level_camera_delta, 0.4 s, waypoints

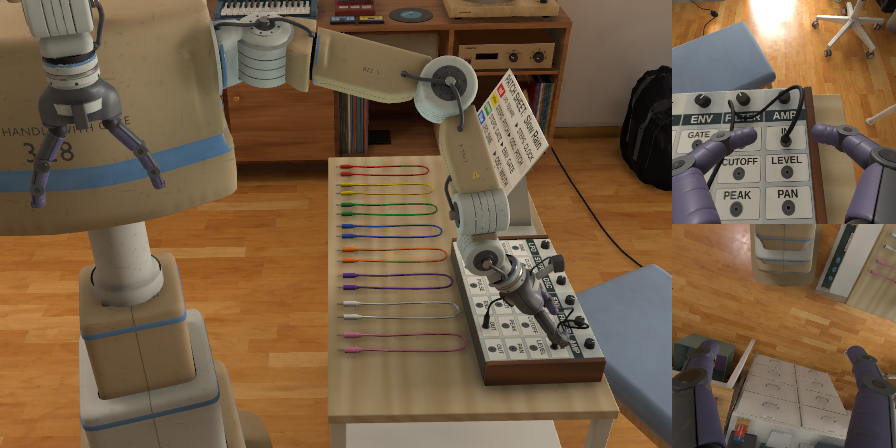R -309 493 806, 0 100 0, 96 0 28, 126, tips 0 -74 146, 0 74 147. L 379 891 976, 67 74 3, 3 1 -100, 49, tips 0 33 132, 0 -32 132. Base. Camera 1732, -1 57 82, 100 2 0

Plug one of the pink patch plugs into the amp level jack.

R500500500500500500500 L455455505500500520501t500500500i500499500 B500500500
